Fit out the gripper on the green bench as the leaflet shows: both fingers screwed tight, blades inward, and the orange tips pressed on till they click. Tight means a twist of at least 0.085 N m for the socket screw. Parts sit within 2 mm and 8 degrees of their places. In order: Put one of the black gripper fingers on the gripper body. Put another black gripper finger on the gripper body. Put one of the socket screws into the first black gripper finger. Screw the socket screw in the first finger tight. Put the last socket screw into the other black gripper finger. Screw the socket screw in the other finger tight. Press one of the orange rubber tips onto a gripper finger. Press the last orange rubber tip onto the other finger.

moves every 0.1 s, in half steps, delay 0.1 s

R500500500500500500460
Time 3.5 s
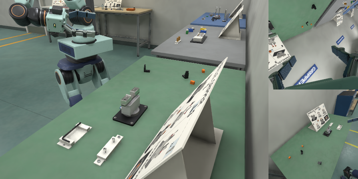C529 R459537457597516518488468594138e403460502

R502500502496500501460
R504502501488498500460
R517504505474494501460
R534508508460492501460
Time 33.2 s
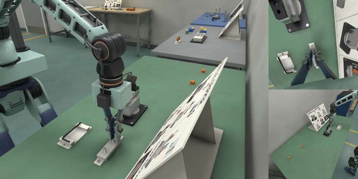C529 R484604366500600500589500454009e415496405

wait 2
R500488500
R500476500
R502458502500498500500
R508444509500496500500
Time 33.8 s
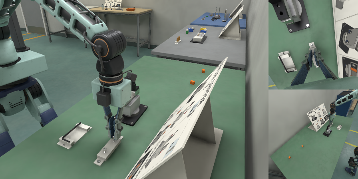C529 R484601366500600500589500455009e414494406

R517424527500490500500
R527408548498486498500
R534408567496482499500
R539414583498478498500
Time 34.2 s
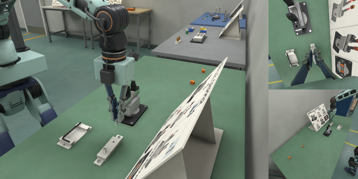C529 R488583374501600499593498462009e412485413

R543422594498474498500
R540430601498474498500
R537442609500472500500
R532458612503470504500
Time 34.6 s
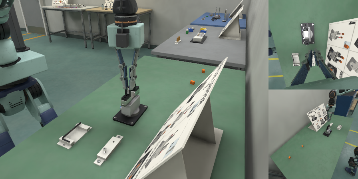C529 R497567395503600497598496481009e413479423

R520488604503472506500
R511516587505476505500
R505544562505480503500e514506520
R500564535502486502500
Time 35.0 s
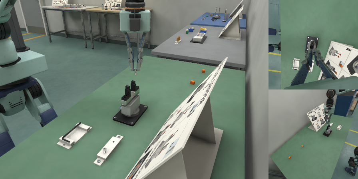C529 R501566416500600500600500501009e416480429

R499558516
R501538504
R500518500
hold
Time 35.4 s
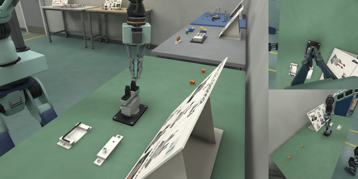C529 R501577419499600500600501505009e418482429

hold
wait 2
R500502500
R500506500
R500510500
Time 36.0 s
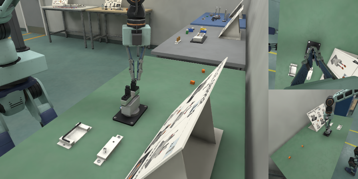C529 R501577419500600500600500505009e418482429

R500512500
R500512500500500498500
R500510500
R500508500
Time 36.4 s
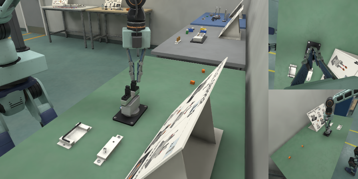C529 R501579419500600500600500505009e418482429

R500508500
R500510500
R500510500
R500508500
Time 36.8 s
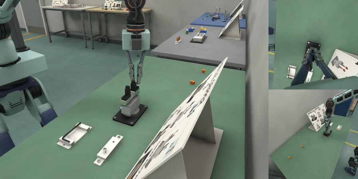C529 R501581419500600500600500505009e418483429

R500508500
R500508500
R500508500
R500508502
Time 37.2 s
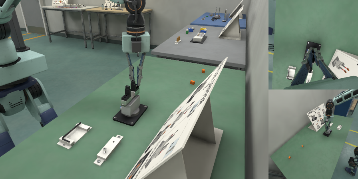C529 R501583419501600500600499505009e419483429

hold
hold
R504508499500538502500
R506508499500576500500
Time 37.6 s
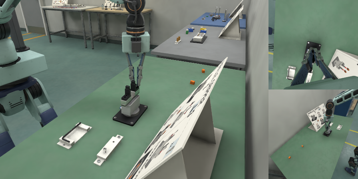C529 R501583419500600500600500494009e419484430

R506508497500590500500
R506508497500590500500
R505508495500590500500
R505508495500590500500
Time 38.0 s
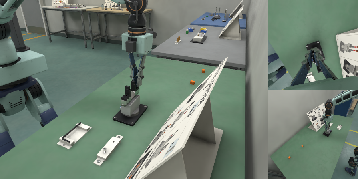C529 R503583419500600500575500434009e421484434

R503508493500592500500
R503508493500578500506
R500506498500508500500
R497504505500432500500
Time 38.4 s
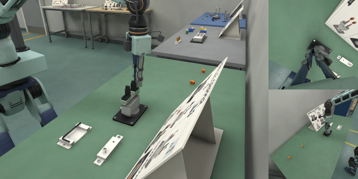C529 R503583418500600500541500409014e422485436

R495504505500396500500
R495500505500388500500
R494498503500390500500
R494500503500390500500
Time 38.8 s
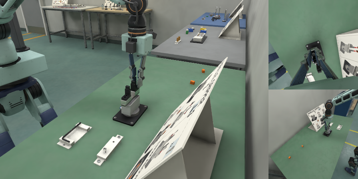C529 R502584419500600500594500466015e420484431

R492500499500388500500
R494500499500406500492
R498500500500484500500
R504500501500566500500
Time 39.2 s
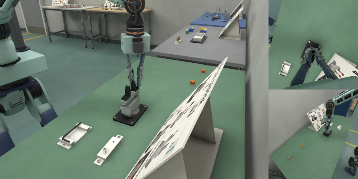C529 R501584419501600500598499520010e418484427

R508500501500604500500e512502532
R508498499500612500500
R508498497500610500497
R505498495500608500500
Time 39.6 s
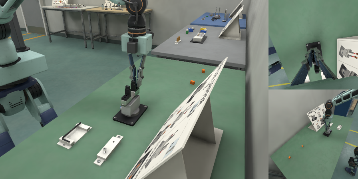C529 R502584418500600501582500443009e421484433

R505498495498610500500
R505498495498596500506
R502498500500518498500
R496500503500436498500
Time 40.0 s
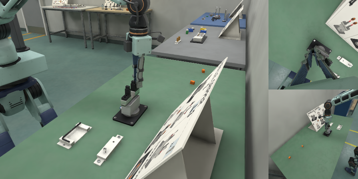C529 R503583418500600500541500409015e422485436

R492500503500396500500
R495500505500388502500
R495500505500388500500
R492502503500390500500
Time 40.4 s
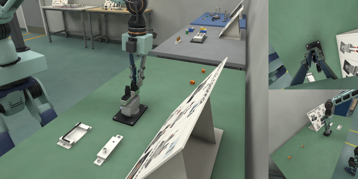C529 R502583419500600500594500466015e420484431

R492500499500388500500
R494500499500404500492
R498500500500482500500
R504500501500562500500
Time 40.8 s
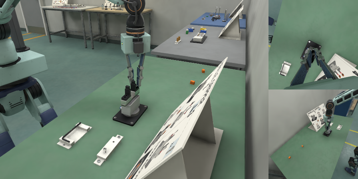C529 R501584419501600500598499521010e418484427

R506500501500598500500
R506500499500604500500
R508500497500604500500
R506500497500604500500
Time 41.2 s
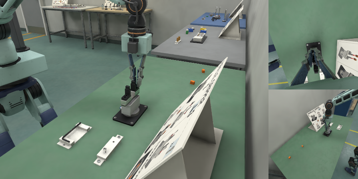C529 R502584419500600500585500448009e420484432

R505500495498602498500e509500529
R505498495498596500500
R504498497500558500500
R502498498500522498500
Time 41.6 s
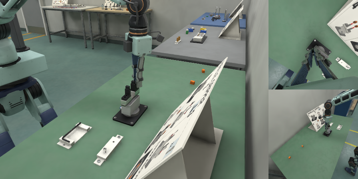C529 R503584418500600501537501407009e422485436

hold
hold
R500498502500454500506
R499500504500412500500
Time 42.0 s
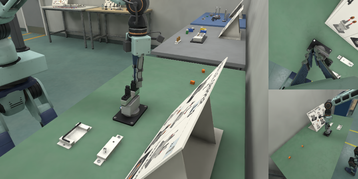C529 R503584418500600500547500412009e422485435

R497500505500396500500
R493500505500394500500
R492500503500394500500
R492500501500398502500
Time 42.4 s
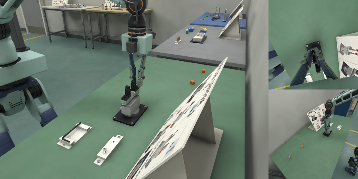C529 R502583419501600500596499471015e420484431

R492500501500398502500
R494500499500410500492
R500500500500486500500
R504500501500568500500
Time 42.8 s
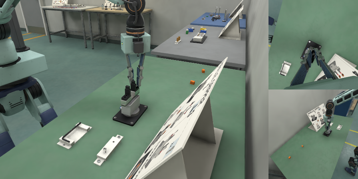C529 R501583419500600500598500521015e418484427

R508502501500606500500
R508500499500612498500
R508500497500610500500e509502531
R505500495500608500500
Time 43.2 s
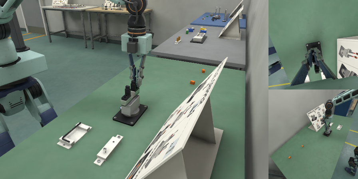C529 R502584419500600501582500443009e421484433

R505500495498610500500
R503500495498596500506
R502498498500518500500
R499498504500434500500
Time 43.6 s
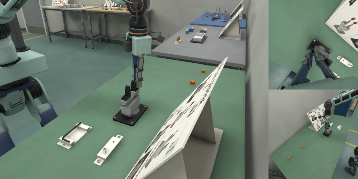C529 R503584418500600501541501409015e422485436

R495500505500396500500
R493502505500388500500
R492500503500390500500
R494500501500390500500
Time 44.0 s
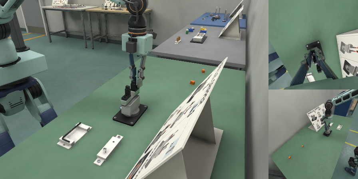C529 R502584419500600500594500467015e420484431

R494500501500390500500
R494500499502406500492
R498500500502482500500
R504500501500566500500
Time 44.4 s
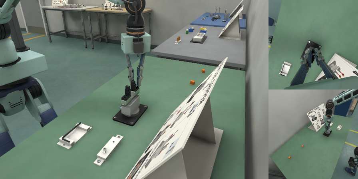C529 R501583419500600500598499520009e418484427

R506500501498604500500
R508500499500612500500
R508500497500612500497
R508500497500612498500
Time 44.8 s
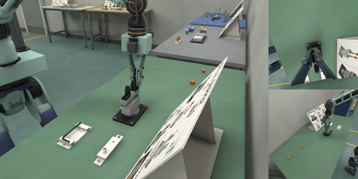C529 R502584418500600501582501443009e421484432

R505500495498610498500
R505500495498594500506
R502500500500518500500e504502511
R497500505500434500500
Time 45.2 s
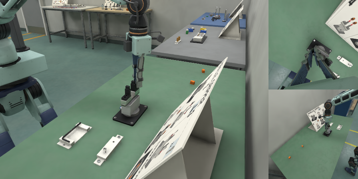C529 R503584418500600500540500409015e422485436

R495500505500394500500
R494500503500390500500
R494500503500390500500
R492500501500390500500
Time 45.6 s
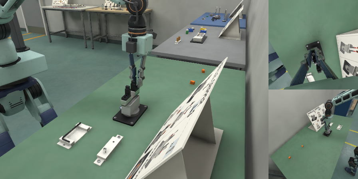C529 R502584419500600500594500467015e420484431

R492500499500390500500
R494500499500406500492
R498498500500480500500
R504500501500560500500
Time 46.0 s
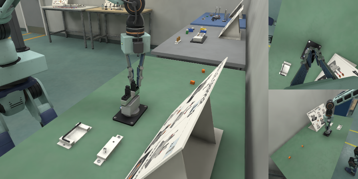C529 R501584419501600500598499521010e418483427

R506500501500598500500
R506500499500604500500
R508500499500604500500
R506500497500602500500
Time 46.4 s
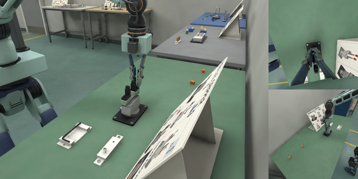C529 R502584419500600500585500448009e420484432

R505500495500604498500
R505500495500596498500
R504498497498558500500
R502498500498520500500
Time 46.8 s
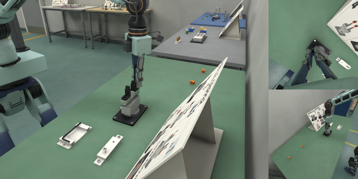C529 R503584418500600500537500407009e422485436

hold
hold
R500498502500454500506
R499500504500412500500
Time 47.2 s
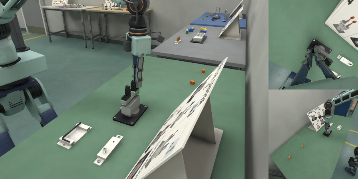C529 R503584418500600500547500412009e422485435

R497500505502396500500
R493500505502394500500
R492500503500398500500e491494485
R492500501500396500500
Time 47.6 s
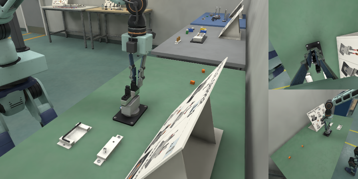C529 R502583419500600500596500471015e420484431

R494500501500396502500
R493500497500410500492
R498500500500488500500
R504500501500568500500
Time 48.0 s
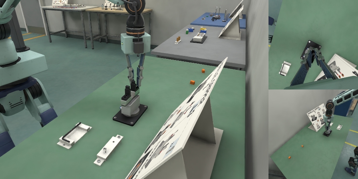C529 R501584419501600500598499520009e418484428

R506500501500604500500
R508500501500612500500
R508498499500610500497
R508498497500610498500
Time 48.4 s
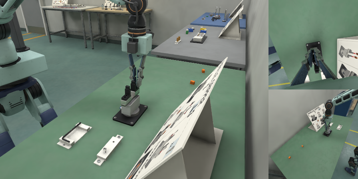C529 R502584418500600500582500443009e421484433

R505498495498610498500
R505498495498596500506
R502498500500518500500
R497500505500434500500
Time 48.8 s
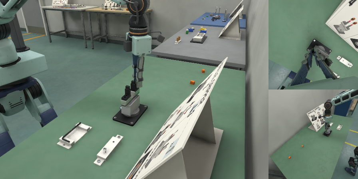C529 R503583418500600500541500409015e422485436

R494502503500396500500
R494502503500392500500
R494500503500390500500
R492498503500390500500
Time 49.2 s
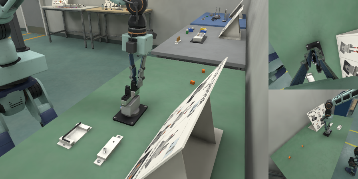C529 R502584419500600500594500467015e420484431

R492500501500390500500e491496481
R494500499500404500492
R498500500500484500500
R504500499500566500500
